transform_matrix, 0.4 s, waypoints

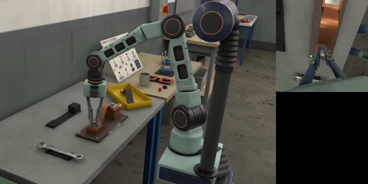R 446 29 73, 0 1 -100, -92 -38 0, 16. Base. Camera -135 1114 704, 31 -88 -37, -93 -36 7
matrix: 0.384 -0.923 -0.002 0.446 -0.923 -0.384 0.011 0.029 -0.011 -0.002 -1.000 0.073; gripper: 0.016
base: 0.000 0.000 0.000

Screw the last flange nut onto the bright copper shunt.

matrix: 0.195 -0.981 0.000 0.446 -0.981 -0.195 0.008 0.029 -0.008 -0.001 -1.000 0.071; gripper: 0.031
